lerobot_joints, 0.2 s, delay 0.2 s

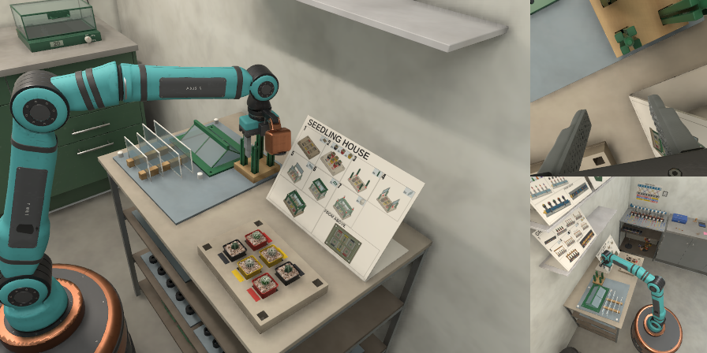R joints 26 14 83 0 83 82, 725 -322 163, 0 0 -100, 95 -31 0, 59. Base. Camera -60 -1062 865, 60 54 -60, 69 -72 4
{"j1.pos": 25.8, "j2.pos": 13.7, "j3.pos": 82.7, "j4.pos": -0.1, "j5.pos": 83.4, "j6.pos": 82.4, "grip.pos": 54, "forward.pos": 0.0, "left.pos": 0.0, "turn_left.pos": 0.0}

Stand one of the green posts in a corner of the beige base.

{"j1.pos": 21.1, "j2.pos": 15.5, "j3.pos": 79.3, "j4.pos": 0.0, "j5.pos": 85.1, "j6.pos": 75.0, "grip.pos": 54, "forward.pos": 0.0, "left.pos": 0.0, "turn_left.pos": 0.0}
